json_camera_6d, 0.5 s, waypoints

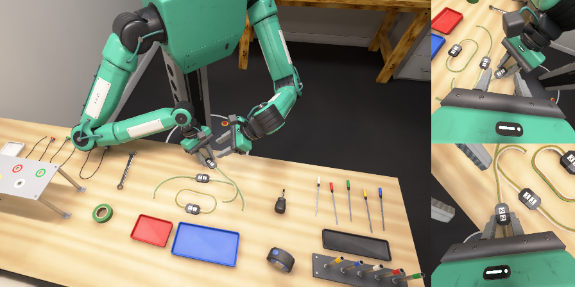R -29 63 925, 39 79 47, -71 58 -39, 31. L 16 15 841, -68 42 60, 1 -81 58, 50. Camera 798, -4 -59 -81
{"right": {"position": [-0.029, 0.063, 0.925], "rotation": [0.581, 0.183, -0.793, -0.713, 0.584, -0.387], "gripper": 0.031}, "left": {"position": [0.016, 0.015, 0.841], "rotation": [-0.729, -0.403, -0.553, 0.007, -0.812, 0.583], "gripper": 0.050}}

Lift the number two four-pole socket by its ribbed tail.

{"right": {"position": [-0.031, 0.051, 0.903], "rotation": [0.709, 0.048, -0.704, -0.526, 0.702, -0.481], "gripper": 0.022}, "left": {"position": [0.016, 0.015, 0.841], "rotation": [-0.729, -0.403, -0.553, 0.007, -0.812, 0.583], "gripper": 0.050}}
